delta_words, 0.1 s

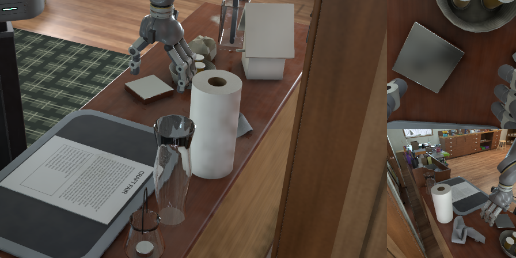R -46 834 1481, 0 100 0, 92 0 -39, 126, tips 0 -76 176, 30 73 178, 0 73 178, -30 74 178. Camera 916, 3 56 83, 100 -5 0

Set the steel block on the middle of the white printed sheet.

R left 6 away 14 cw 9 open 1t500500500i500500499m500500500r500501500
